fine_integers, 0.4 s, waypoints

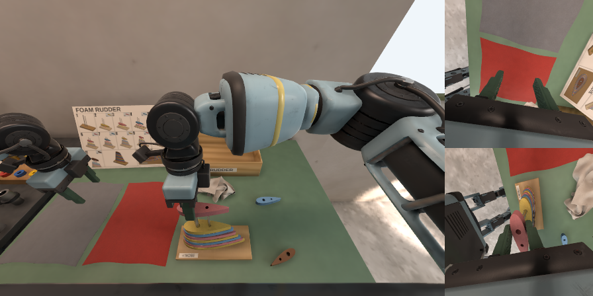R 311 69 262, -20 0 -98, 98 1 -20, 28. L 399 402 196, 1 -1 -100, 100 0 1, 59. Base. Head 0 43. Camera 160 0 587, 73 0 -68, 0 -100 0
31104,6870,26227,-21075,-21218,2129,2759,39867,40236,19554,22198,22109,-8,5948,0,0,0,-10,7516

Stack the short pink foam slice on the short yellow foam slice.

31059,6865,25942,-21062,-21210,2155,2647,39882,40237,19579,22198,22108,-5,5948,12,0,0,-13,7490
